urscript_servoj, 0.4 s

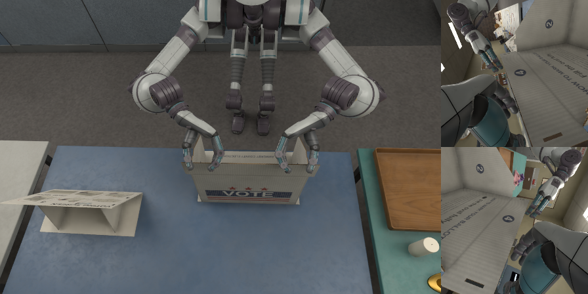R joints 110 33 -38 94 69 -62 -70, 938 -109 1173, 91 5 -41, -5 100 0, 44, tips 22 25 153, 29 90 155, 6 90 155. L joints 107 39 -34 98 66 -64 -66, 918 187 1171, 91 6 -42, -7 100 -1, 44, tips 21 -26 153, 29 -90 155, 6 -90 155. Torso joints 275. Base. Camera 1316 55 1999, -47 -12 -87, -12 99 -7
servoj([1.9199, 0.5847, -0.6630, 1.6354, 1.2056, -1.0759, -1.2301]) # right
rq_move(160) # right
set_thumb([0.022, 0.025, 0.153]) # right
set_index([0.029, 0.090, 0.155]) # right
set_middle([0.006, 0.090, 0.155]) # right
servoj([1.8622, 0.6852, -0.5884, 1.7182, 1.1600, -1.1185, -1.1518]) # left
rq_move(162) # left
set_thumb([0.021, -0.026, 0.153]) # left
set_index([0.029, -0.090, 0.155]) # left
set_middle([0.006, -0.090, 0.155]) # left
set_torso([0.275])
set_base([0.000, 0.000, 0.0000])

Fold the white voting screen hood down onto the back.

servoj([1.8821, 0.6078, -0.6590, 1.6905, 1.1922, -1.0659, -1.2059]) # right
set_thumb([0.022, 0.026, 0.153]) # right
set_middle([0.006, 0.090, 0.154]) # right
servoj([1.8222, 0.7081, -0.5816, 1.7702, 1.1497, -1.1076, -1.1288]) # left
rq_move(161) # left
set_thumb([0.021, -0.025, 0.153]) # left
